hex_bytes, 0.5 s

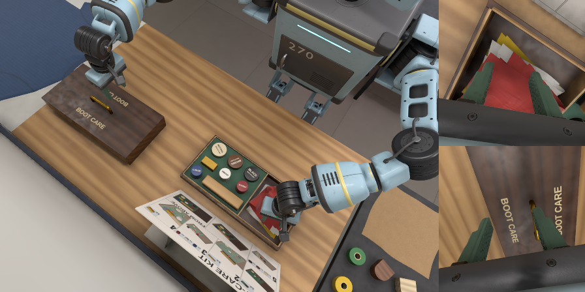R -300 768 551, -1 100 2, -56 1 -83, 55. L 231 917 153, -1 99 -13, -95 4 32, 49. Base. Camera 969, 5 91 42, 100 -6 0

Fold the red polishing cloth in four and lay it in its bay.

8008008008008008007FE7616A37F48008008008E79026CB800
